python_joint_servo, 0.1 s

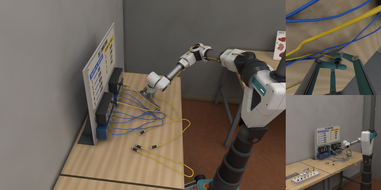R joints 56 67 -84 103 48 -90 137, 488 -547 10, -2 -50 -86, -4 -86 50, 24, tips 0 41 169, 7 1 198, -7 1 198. Torso joints 450. Base. Camera 662 789 1052, -7 -79 -61, -100 7 3
arm.servo_j([0.985, 1.161, -1.474, 1.806, 0.837, -1.574, 2.391])
arm.gripper.move(0.024)
arm.move_thumb(0.000, 0.041, 0.169)
arm.move_index(0.007, 0.001, 0.198)
arm.move_middle(-0.007, 0.001, 0.198)
torso.move(0.450)
base.move(0.000, 0.000, 0.000)

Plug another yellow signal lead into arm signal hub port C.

arm.servo_j([0.984, 1.160, -1.475, 1.804, 0.838, -1.572, 2.391])
arm.gripper.move(0.043)
arm.move_thumb(0.000, 0.041, 0.170)
arm.move_index(-0.022, 0.000, 0.186)
arm.move_middle(0.021, -0.002, 0.186)
